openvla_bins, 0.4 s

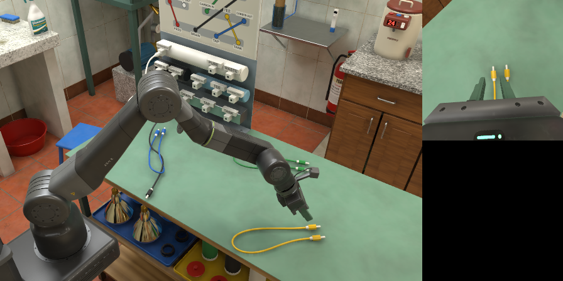R 289 217 1213, 53 65 54, 8 60 -79, 32. Base. Camera 979, 2 -80 -60

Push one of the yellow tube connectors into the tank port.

133 138 135 128 128 128 75 128 128 128
